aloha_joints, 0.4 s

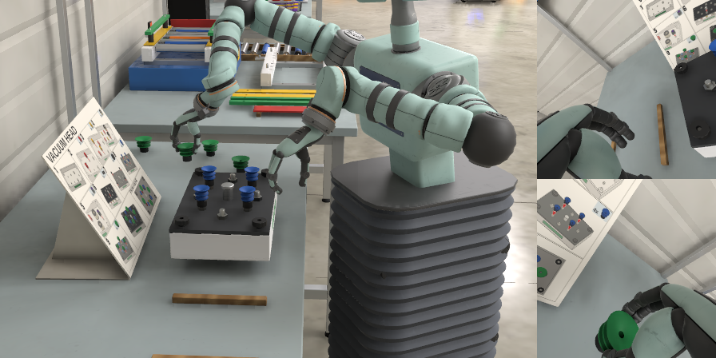R joints 114 65 -113 115 -141 96 -82, 514 -258 118, 0 -1 -100, 63 -78 1, 33, tips 12 16 104, 20 62 105, 5 62 105. L joints 62 86 -34 128 100 -102 99, 471 290 218, 0 0 -100, -99 -17 0, 43, tips 13 -11 104, 20 -67 105, 5 -67 105. Torso joints 217. Base. Camera 1005 1497 750, -35 -86 -37, -93 38 0
[1.080, 1.508, -0.601, 2.238, 1.743, -1.787, 1.728, 0.53, 0.013, -0.011, 0.104, 0.020, -0.067, 0.105, 0.005, -0.067, 0.105, 1.982, 1.128, -1.969, 2.002, -2.459, 1.673, -1.424, 0.41, 0.012, 0.016, 0.104, 0.020, 0.062, 0.105, 0.005, 0.062, 0.105, 0.217, 0.000, 0.000, 0.000]

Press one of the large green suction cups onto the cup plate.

[1.079, 1.509, -0.600, 2.238, 1.743, -1.786, 1.728, 0.53, 0.012, -0.012, 0.104, 0.020, -0.067, 0.105, 0.005, -0.068, 0.105, 2.053, 1.004, -1.882, 1.984, -2.394, 1.605, -1.573, 0.37, 0.013, 0.018, 0.104, 0.021, 0.061, 0.105, 0.005, 0.062, 0.104, 0.217, 0.000, 0.000, 0.000]
